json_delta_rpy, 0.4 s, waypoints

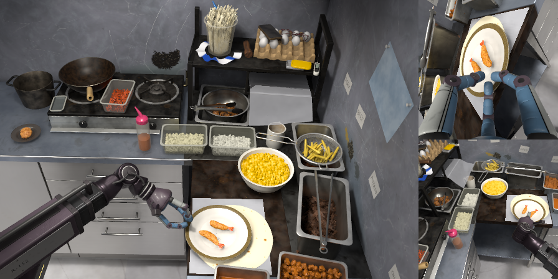R 568 315 54, 78 -24 -57, -55 16 -82, 12, tips 0 -15 145, 12 7 144, -11 7 145. Camera 620 -481 1104, 1 75 -66, 100 1 3

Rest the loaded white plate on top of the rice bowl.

{"arm": {"position": {"x": -24.0, "y": 9.8, "z": -4.0}, "rotation": {"roll": 0.4, "pitch": 1.2, "yaw": 5.5}, "grip": 0.13, "thumb": {"thumb_x": 0.0, "thumb_y": -2.0, "thumb_z": 1.3}, "index": {"index_x": 2.9, "index_y": 1.7, "index_z": 2.1}, "middle": {"middle_x": -4.0, "middle_y": 2.0, "middle_z": 2.2}}}
